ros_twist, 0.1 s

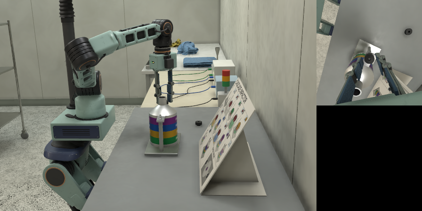R 363 -76 1030, 1 -1 -100, 77 64 0, 40. Base. Camera 501 -1590 1442, -10 95 -28, 99 10 -4

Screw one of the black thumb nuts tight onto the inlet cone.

twist: {linear: {x: 0.000, y: 0.000, z: 0.000}, angular: {x: 0.00, y: 0.00, z: 0.00}}
gripper: {position: 0.040}
cmd_vel: {linear: {x: 0.000, y: 0.000}, angular: {z: 0.00}}
